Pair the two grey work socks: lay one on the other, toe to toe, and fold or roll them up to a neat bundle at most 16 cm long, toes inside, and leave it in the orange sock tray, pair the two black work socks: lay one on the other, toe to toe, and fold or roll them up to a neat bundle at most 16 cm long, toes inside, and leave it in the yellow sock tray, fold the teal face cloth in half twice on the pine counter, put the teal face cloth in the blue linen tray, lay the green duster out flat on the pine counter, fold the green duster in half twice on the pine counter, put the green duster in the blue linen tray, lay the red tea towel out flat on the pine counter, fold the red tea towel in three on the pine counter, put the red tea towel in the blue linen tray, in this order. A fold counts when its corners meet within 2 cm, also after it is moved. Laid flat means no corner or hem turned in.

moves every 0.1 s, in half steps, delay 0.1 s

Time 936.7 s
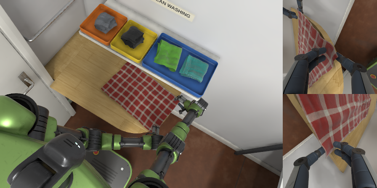C569 R605818362458571557458429557017t500483646i512516647m488518647e568738277 L563818310514571569486570431018t500518645i512483647m488483646e471756282

R501502493m500495500 L495504493t500498501i500503501
R499504494t500503499i500497499m500498499 L495504493t500499501i500503501m500502501
R499504494t500508497i500494498m500494498 L495504493t500497501i500504500m500504500
R499504494t500505500i500495500m500495500 L497504495t500496500i500505500m500504500
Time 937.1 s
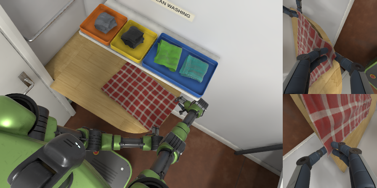C569 R605819362458571557458429557006t500488645i512510646m488512646e569738277 L562819309514571569486570431009t500514645i512488647m488487646e471756282

R501500496t500503501m500497501 Lt500496500i500505500m500504500
Rt500502501i500496500m500497500 Lt500495500i500505500m500504500
Rt500505500i500494500m500495500 Li500505500m500504500
Rt500506500i500493500m500494500 Lt500496500i500505500m500505500
